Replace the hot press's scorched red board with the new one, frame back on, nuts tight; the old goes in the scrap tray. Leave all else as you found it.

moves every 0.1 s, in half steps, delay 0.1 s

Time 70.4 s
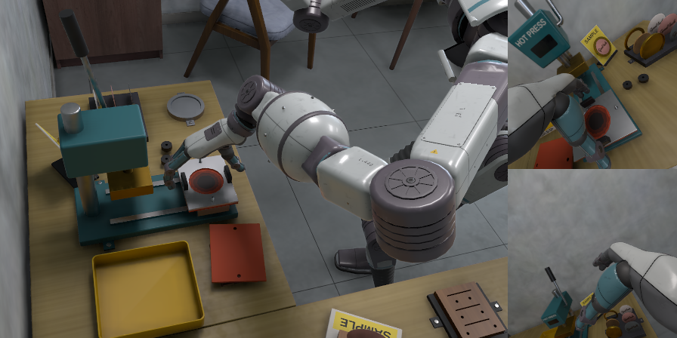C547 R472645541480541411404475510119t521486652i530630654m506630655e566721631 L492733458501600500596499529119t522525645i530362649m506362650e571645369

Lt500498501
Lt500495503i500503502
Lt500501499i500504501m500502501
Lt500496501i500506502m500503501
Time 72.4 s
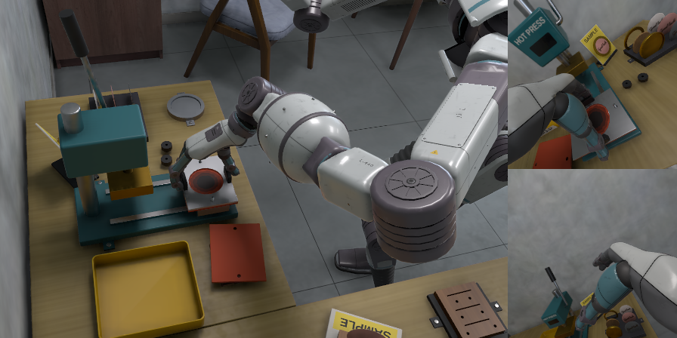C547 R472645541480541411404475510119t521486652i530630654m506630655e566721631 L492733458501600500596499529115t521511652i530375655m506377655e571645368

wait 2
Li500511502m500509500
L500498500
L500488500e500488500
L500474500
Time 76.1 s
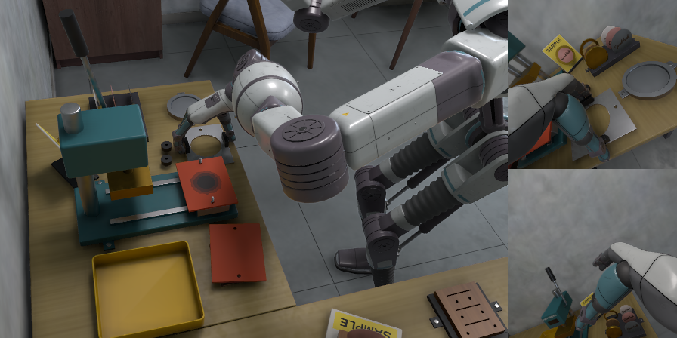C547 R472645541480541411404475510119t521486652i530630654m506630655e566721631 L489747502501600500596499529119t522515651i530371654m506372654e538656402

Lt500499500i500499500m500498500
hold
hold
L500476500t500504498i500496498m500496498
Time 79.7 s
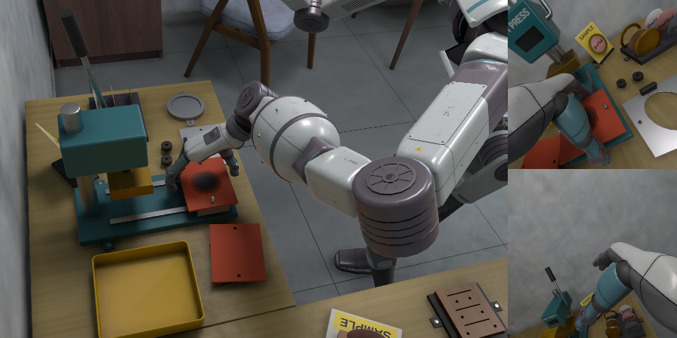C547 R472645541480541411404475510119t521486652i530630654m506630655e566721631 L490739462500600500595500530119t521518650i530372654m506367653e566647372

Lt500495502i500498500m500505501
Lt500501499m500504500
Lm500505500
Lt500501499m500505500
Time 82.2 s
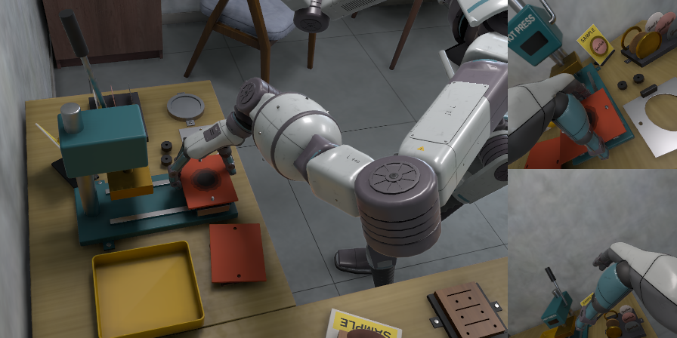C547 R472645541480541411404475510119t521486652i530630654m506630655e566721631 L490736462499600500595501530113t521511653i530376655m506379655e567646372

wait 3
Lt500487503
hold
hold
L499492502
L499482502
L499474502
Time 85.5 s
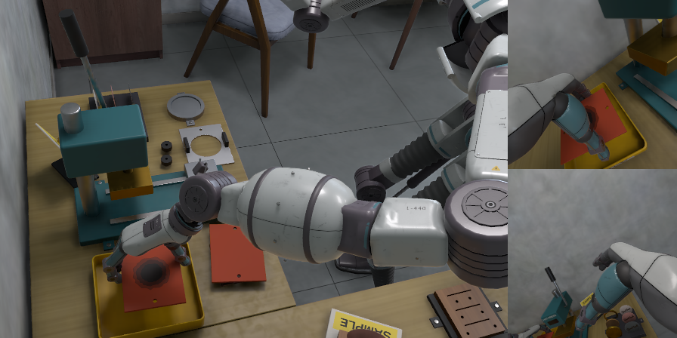C547 R472645541480541411404475510119t521486652i530630654m506630655e566721631 L467733395500600500597500523114t522512652i530377655m506379655e594640357

hold
hold
hold
hold
hold
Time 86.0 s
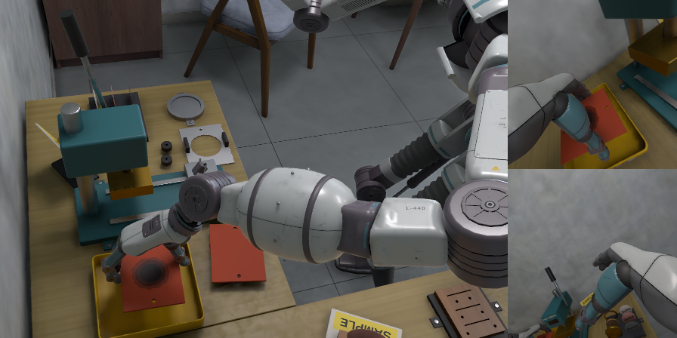C547 R472645541480541411404475510119t521486652i530630654m506630655e566721631 L467733395500600500597500524114t522512652i530377655m506379655e594641357

L495516497500502500500
L488532492
L490550494
L494552498
L500546500
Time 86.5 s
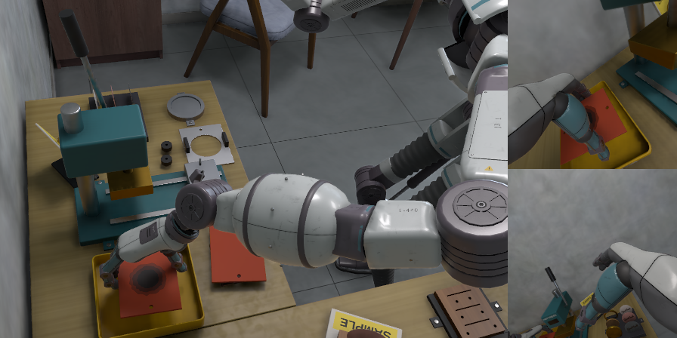C547 R472645541480541411404475510119t521486652i530630654m506630655e566721631 L466740394500600500597500523114t522512652i530377655m506379655e591643358

L500532500
L502516501
hold
hold
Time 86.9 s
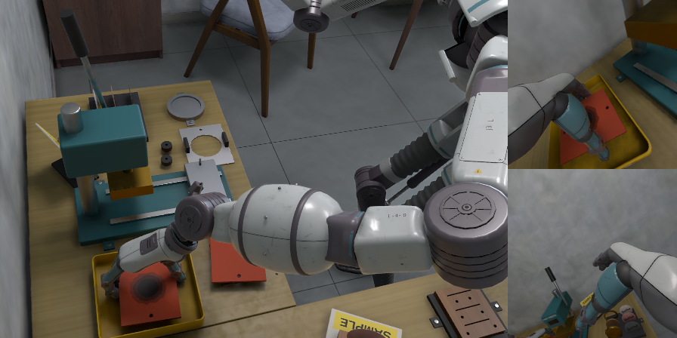C547 R472645541480541411404475510119t521486652i530630654m506630655e566721631 L466746394500600500597500523114t522512652i530377655m506379655e590645359

hold
L501500498t499494502i500504501m500503500
Lt500501500i500501500m500501500
Li500499500m500499500
hold
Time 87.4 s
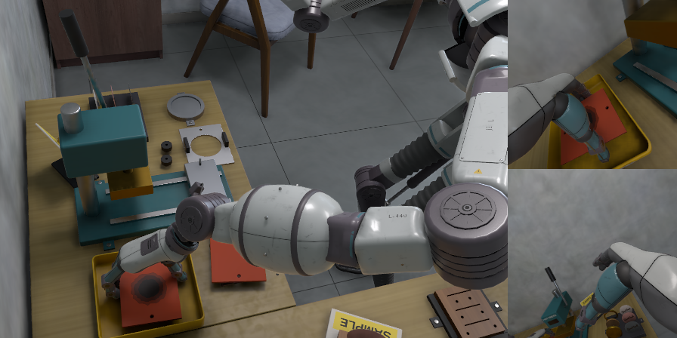C547 R472645541480541411404475510119t521486652i530630654m506630655e566721631 L466746394500600500597500523117t522515652i530376655m506379655e590645359

Lt500499500i500498500m500498500
Lt500503499i500497499m500494500
Lt500505498i500494498m500490499
Lt500503498
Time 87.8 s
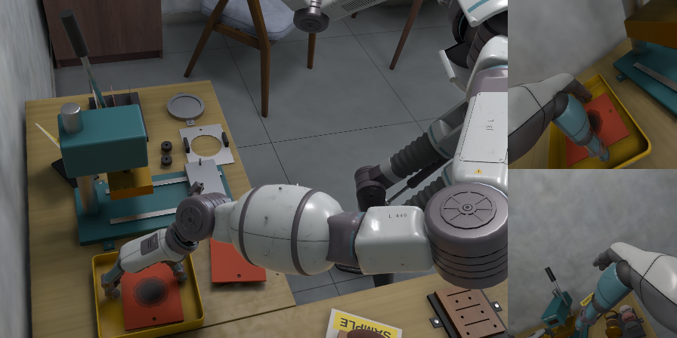C547 R472645541480541411404475510119t521486652i530630654m506630655e566721631 L466746394500600500597500523119t522516651i530375655m506373655e590645359

Lt500501500m500495499
Li500495498
hold
Lt500499500
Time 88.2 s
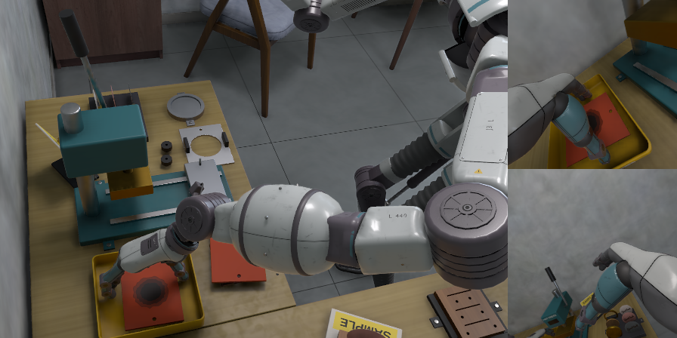C547 R472645541480541411404475510119t521486652i530630654m506630655e566721631 L466746394500600500597500523119t522517651i530372654m506368654e590645359

hold
hold
L500478500t500501499i500494497m500498499e504488498
L502454501e510480495
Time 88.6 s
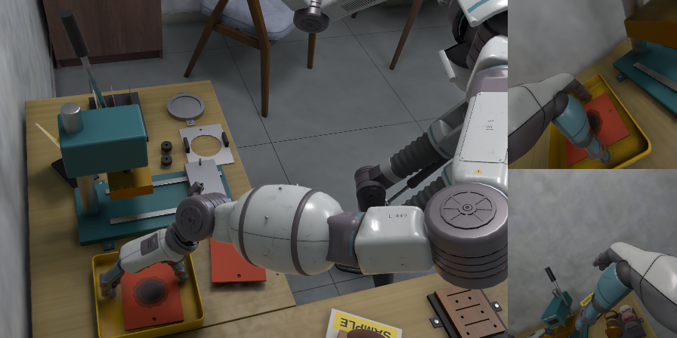C547 R472645541480541411404475510119t521486652i530630654m506630655e566721631 L466745394500600500597500523119t522516651i530372654m506368653e590644359

L519434512500502500500
L542436524500504500500
L567456536500506500500
L585482545500508500500t500501500
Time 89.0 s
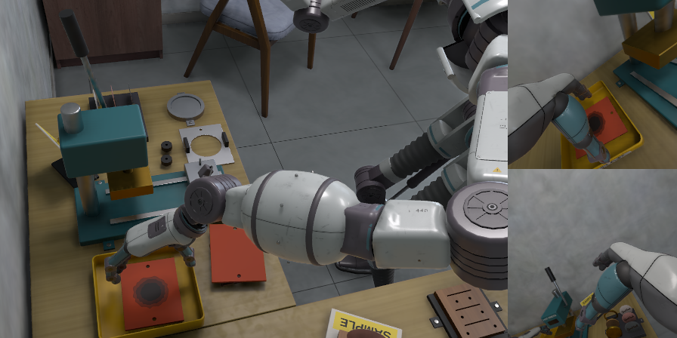C547 R472645542480541411404475510119t521486652i530630654m506630655e566721631 L473733398499600500598501521119t522516650i529372654m506366653e598641356

L596500550501508498500
L595500551501508498500
L595500551501510498500
L595502551501510498500
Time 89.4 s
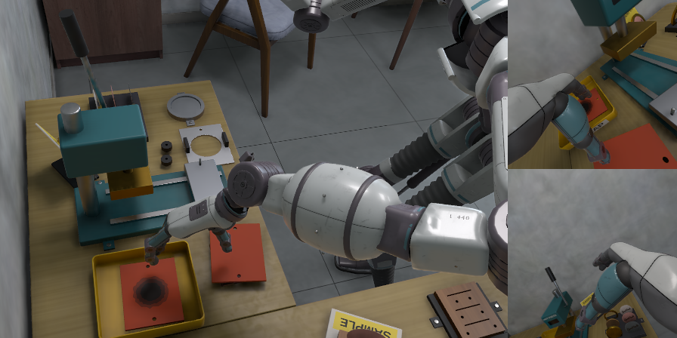C547 R472645541480541411404475510119t521486652i530630654m506630655e566721631 L492732408499600500599501515119t522517650i529372654m506366653e612642352

L592506549501508498500
L585510545501506498500
L566520535501504498500
L544526524
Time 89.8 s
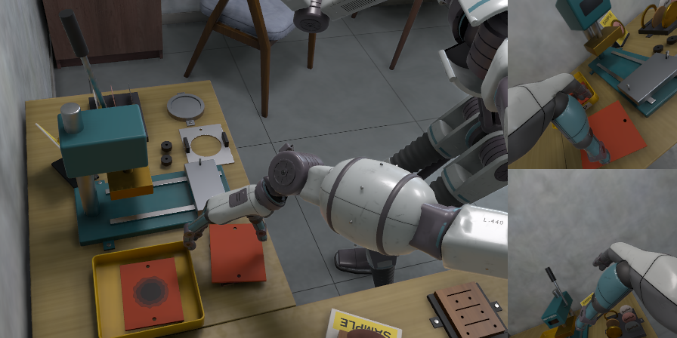C547 R472645541480541411404475510119t521486652i530630654m506630655e566721631 L509734417499600500599501510119t522517650i529372654m506366653e622643351

L521522511
hold
hold
hold
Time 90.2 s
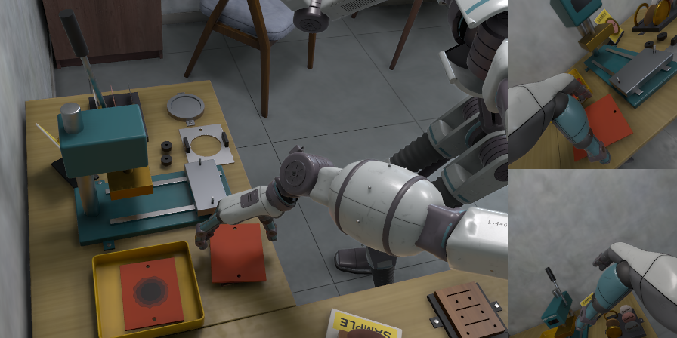C547 R472645541480541411404475510119t521486652i530630654m506630655e566721631 L512737419500600500600500510119t522517650i529372654m506366653e622643351

hold
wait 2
L500518500
L498536499
L498546499e476504504
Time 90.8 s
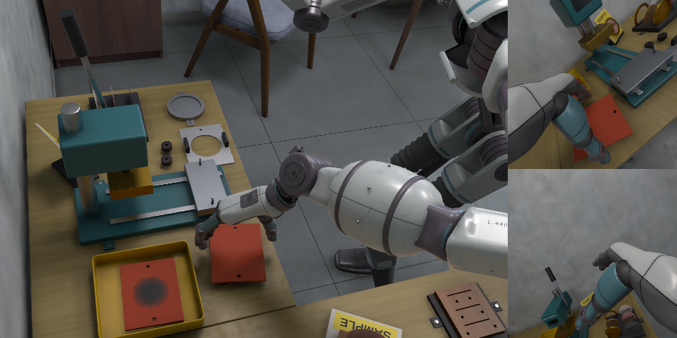C547 R472645541480541411404475510119t521486652i530630654m506630655e566721631 L512739419500600500600500510119t522517650i529372654m506366653e621644351

L497540498e480498502
L498524499
hold
hold
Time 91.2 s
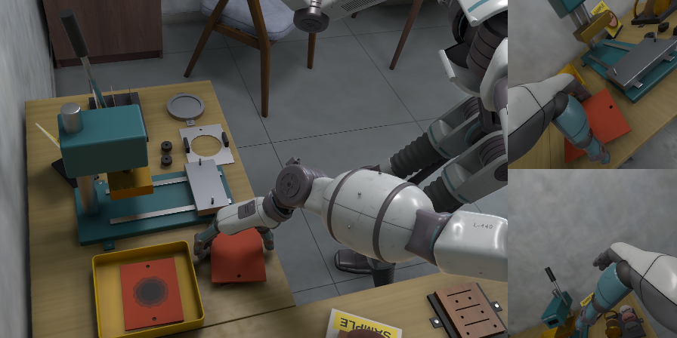C547 R472645541480541411404475510119t521486652i530630654m506630655e566721631 L511746418500600500600500510119t522517650i529372654m506366653e618644351

hold
hold
Lt500496502i500504501m500503502
Lt500495503i500505501m500505502
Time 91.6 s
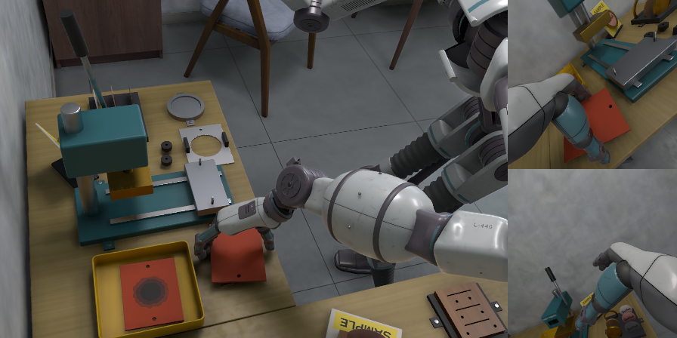C547 R472645541480541411404475510119t521486652i530630654m506630655e566721631 L512746418500600500600500510119t522517650i529373654m506367653e618644351

Lt500494502i501500500
Lt500499500i501495499m500505500
Lm500505500
Lm500505500
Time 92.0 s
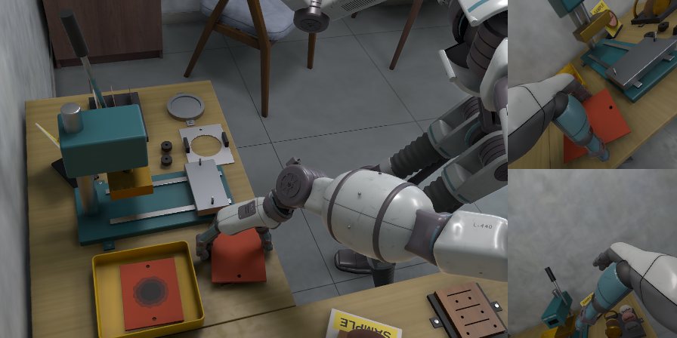C547 R472645541480541411404475510119t521486652i530630654m506630655e566721631 L512746418500600500600500510119t522514652i530373654m506373654e618644351

Lm500506500
Lm500505500
Lm500505500
Lt500491503i500503501m500501501
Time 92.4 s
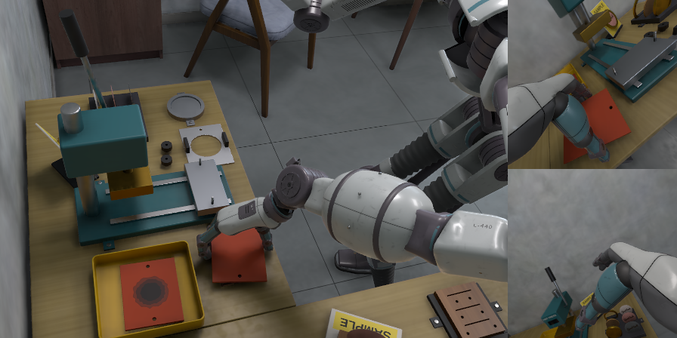C547 R472645541480541411404475510119t521486652i530630654m506630655e566721631 L512746418500600500600500510119t522515651i530372654m506379654e618644351

Lt500485504i500506502m500502501
Lt500481504i499509502m500503500
L500502500t499483503i499508502m500507500
Lm500508500
Li500508502m500509500
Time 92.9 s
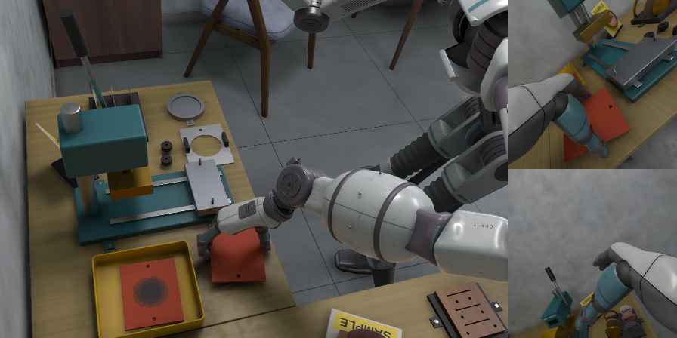C547 R472645541480541411404475510119t521486652i530630654m506630655e566721631 L512746419500600500600500510113t522509653i530375655m506376654e618644351

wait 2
L499482502
L499460502
L496432507
L491416513
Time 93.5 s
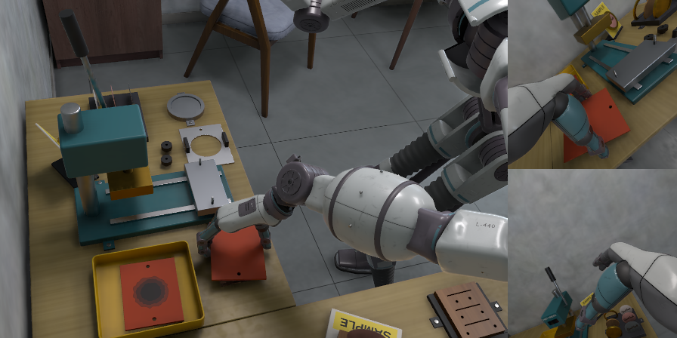C547 R472645541480541411404475510119t521486652i530630654m506630655e566721631 L512741419500600500599500510113t521510653i530376655m506377654e620643351

L480426539498494499500
L467450567498488499500
L457478589498486499500
L451494595500486500500e374496531
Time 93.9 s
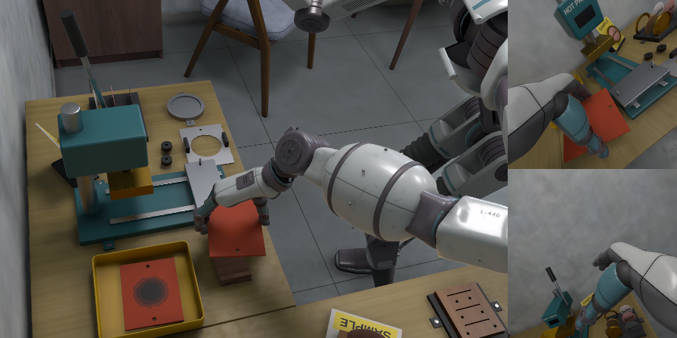C547 R473645541480541411404475510119t521486652i530630654m506630655e566721631 L507728428500600500599500515113t521510653i530376655m506377654e609642353

L453500596500484500500e368496539
L454498594499484502500e366494550
L457500594499486502500e375504555
L460502586498488499500e389508555
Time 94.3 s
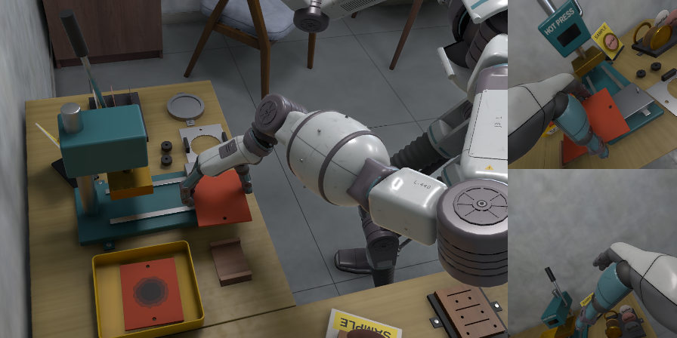C547 R472645541480541411404475510119t521486652i530630654m506630655e566721631 L498728447500600500597500526113t521510653i530376655m506377654e582641362

L466504568e416508546
L475506550500498500500e442504534
L487504525e471502519
L496500510e487496509
